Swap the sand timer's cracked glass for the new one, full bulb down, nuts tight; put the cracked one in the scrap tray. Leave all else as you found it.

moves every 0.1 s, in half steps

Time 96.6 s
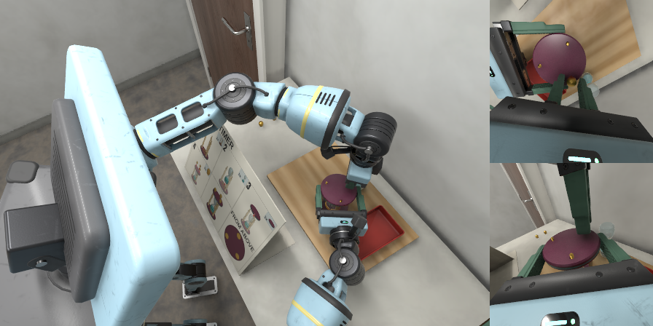C560 R547687331508514599600500491095e488685221 L554682332499600501533500595026e483627362

L500500500497616501500
L500500500500618500500
L500500500500618500500
L500502500500616500500
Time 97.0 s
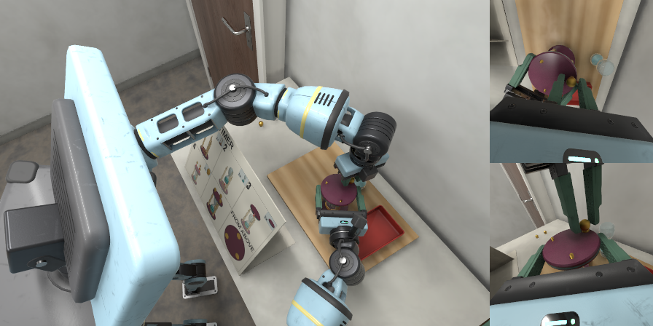C560 R547687331508514599600500491095e488685221 L554682333500600501594500534026e483629363

L500502500500618500500e499498502
L500500500499618502500
L500498500499616502500
L501502498500616500500
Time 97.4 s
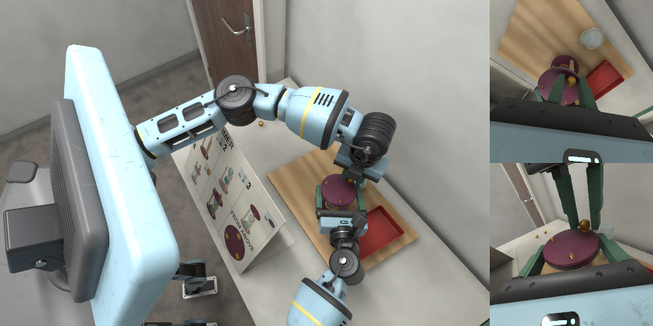C560 R547687331508514599600500491095e488685221 L554682332500600501585500448026e483630363

L500500500498616499500
L500498500497600501484
L502500501500518500500
L500500500502430501500
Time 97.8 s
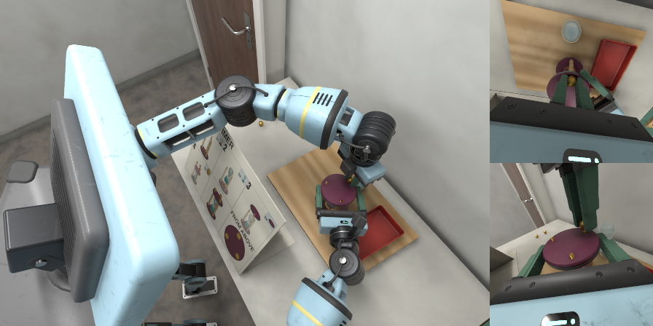C560 R547687331508514599600500491095e488685221 L554682332501600500552500414016e483631363

L500502500502390501500
L500502500500384500500e498490499
L500502500501382498500
L500502500502382501490
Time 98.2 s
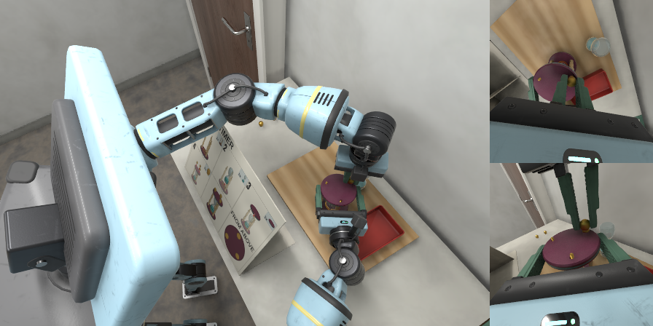C560 R547687331508514599600500491095e488685221 L554682333500600500599500486016e483629363

L500502500502384501500
L500502500500382500500
L500502500500384500500
L500502500502384501500
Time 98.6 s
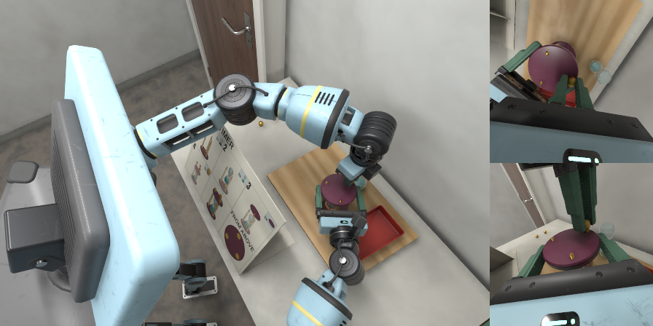C560 R547687331508514599600500491095e488685221 L554682333499600500573500568016e483629362

L500502500502384501500
L500502500501384498500e500490500
L500502500501384498500
L500502500502382501500
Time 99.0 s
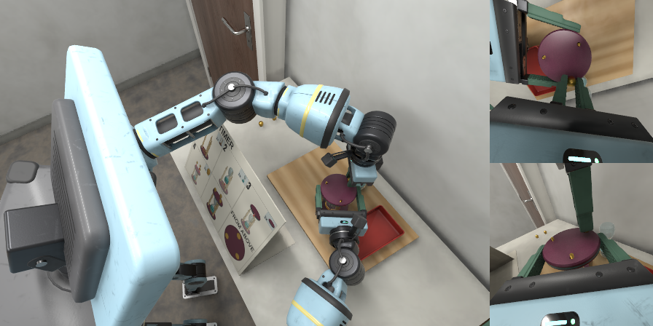C560 R547687331508514599600500491095e488685221 L554682332500600500505500600016e483627362

L500502500502382501500
L500502500502382501500
L500502500502384501500e497488496
L500502500502382501500
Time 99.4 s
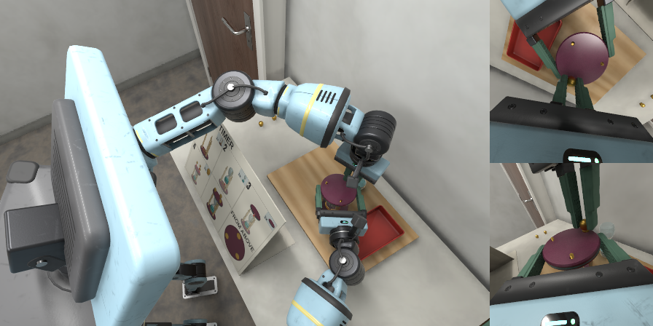C560 R547687331508514599600500491095e488685221 L554682332500600499418500557016e483625362

L500502500502382501500
L500502500502384501500
L500502500502382501500
L500502500502382501500
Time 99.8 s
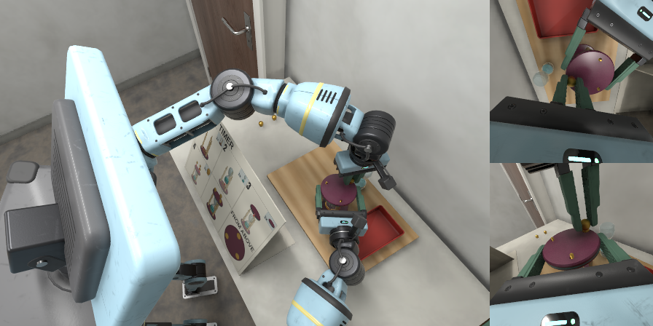C560 R547687331508514599600500491095e488685221 L554682332500600499404500472016e482623361

L500502500502384501500
L500502500502392501500
L500502500500432500500
L500502500500478500500
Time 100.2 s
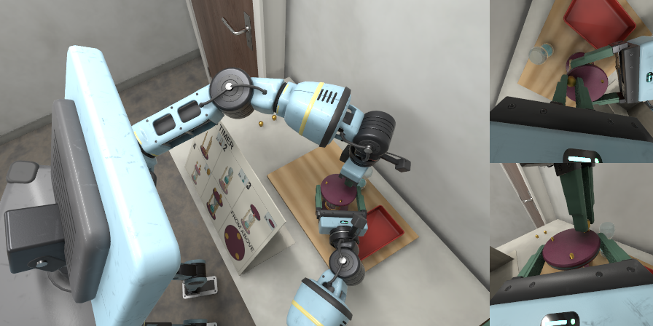C560 R547687331508514599600500491095e488685221 L554682332501600500438500422016e482622361

hold
hold
L500502500500550500510e500500500
L500502500500600500500
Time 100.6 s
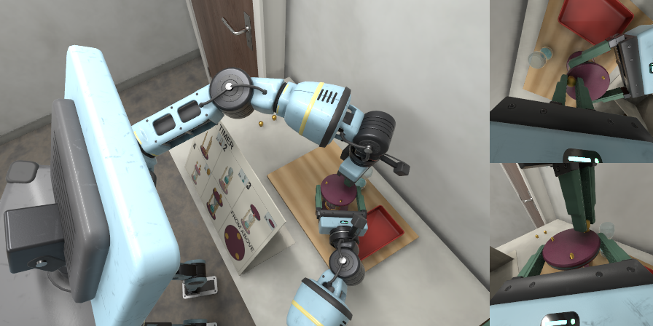C560 R547687331508514599600500491095e488685221 L554682332500600500421500438024e482622361

L500502500499618502500
L500500500497618501500
L500500500498618499500
L500500500500616500500
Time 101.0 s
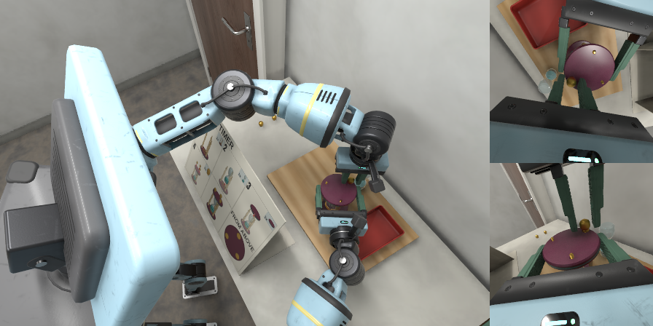C560 R547687331508514599600500491095e488685221 L554682332500600499403500523026e482625361

L500500500500618500500
L500500500498618499500
L499500502498616499500e501502503
L500500500500616500500
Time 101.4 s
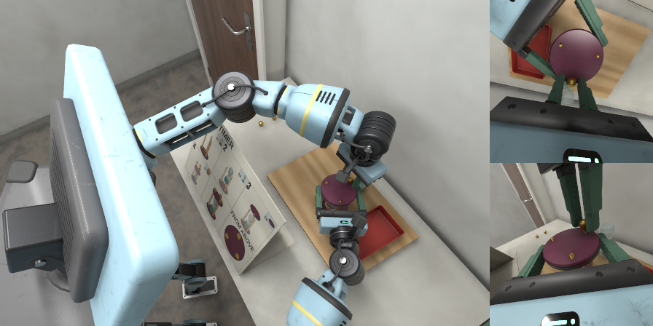C560 R547687331508514599600500491095e488684221 L554682333500600500456500590026e483626362

L501500498500616500500
L500502500500618500500
L501500503500618500500
L502500501497618501500
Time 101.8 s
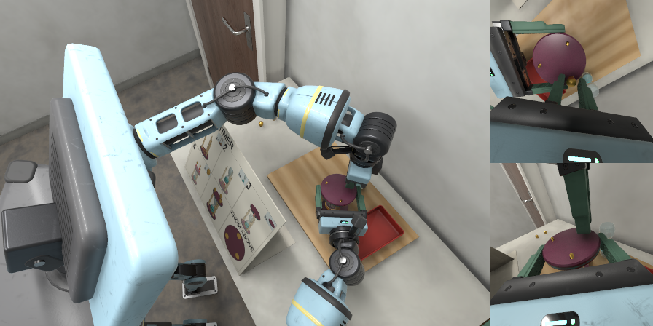C560 R547687331508514599600500491095e488684221 L554682333500600501542500591026e483628362

L500500500497618501500
L500500500500618500500
L500500500500616500500
L500500500500618500500e499496502
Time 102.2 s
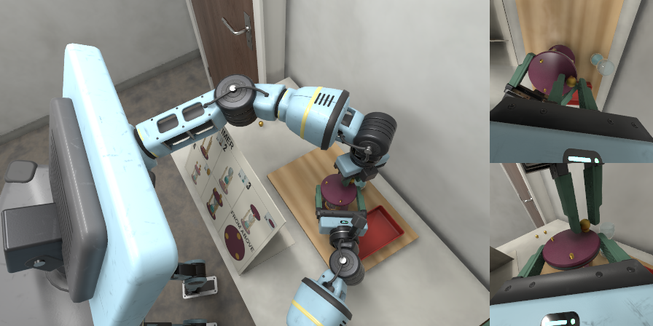C560 R547687331508514599600500491095e488684221 L554682332500600501597500524026e483630362

L500500500500618500500
L500498500499616502500
L500498500497616501500
L500502500498618499500
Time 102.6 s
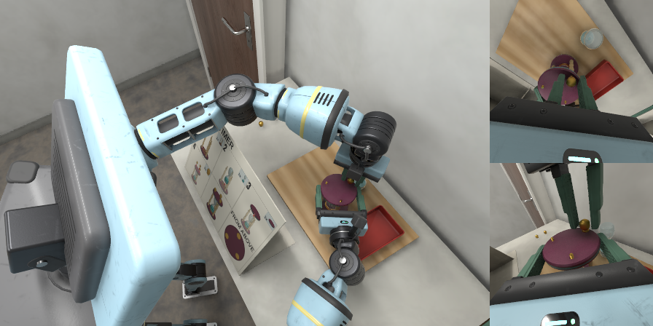C560 R547687331508514599600500491095e488685221 L554682333500600500579500439026e483630363

L500502500500616500500
L500500500500600500484
L501500498500518500500
L500500500500430500500
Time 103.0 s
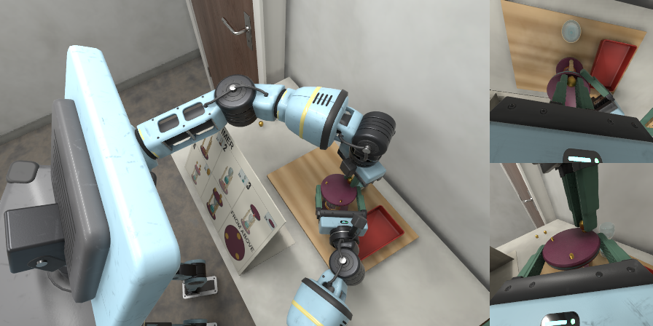C560 R547687331509514599600500491095e488685221 L554682332501600500544500410016e483631363

L500500500500390500500
L500500500502382501500e498490495
L500500500502384501500
L500500500500382500500
